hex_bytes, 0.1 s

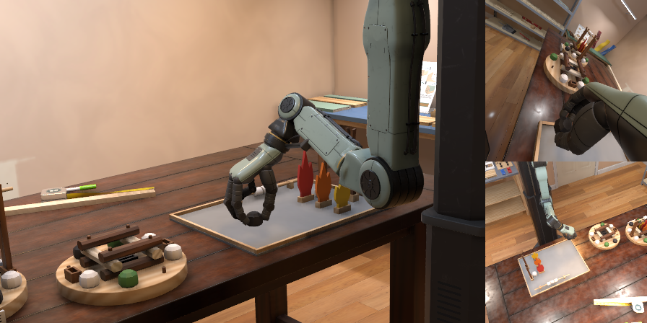R 2 507 1483, 2 100 0, -97 2 -23, 31, tips 20 30 149, 31 79 150, 8 80 150, -13 51 68. Base. Camera 1504, -1 25 97, 100 5 0

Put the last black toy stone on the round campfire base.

87D9037E6803800767DCD800800800800800800800800800800800800800800800
